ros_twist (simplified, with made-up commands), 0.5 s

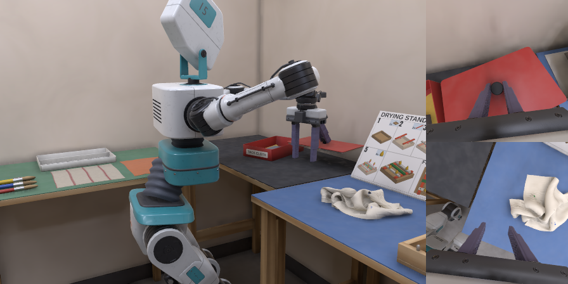R 400 -220 152, 0 0 -100, 44 -90 0, 61. L 736 166 114, 53 7 -85, 13 -99 0, 31. Base. Camera -294 -1383 484, 29 93 -21, 95 -30 -1

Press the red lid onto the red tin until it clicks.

right_twist: {linear: {x: 0.000, y: 0.000, z: 0.000}, angular: {x: 0.00, y: 0.00, z: 0.00}}
right_gripper: {position: 0.061}
left_twist: {linear: {x: -0.089, y: 0.154, z: 0.004}, angular: {x: 0.00, y: 0.00, z: 1.01}}
left_gripper: {position: 0.021}
cmd_vel: {linear: {x: 0.000, y: 0.000}, angular: {z: 0.000}}
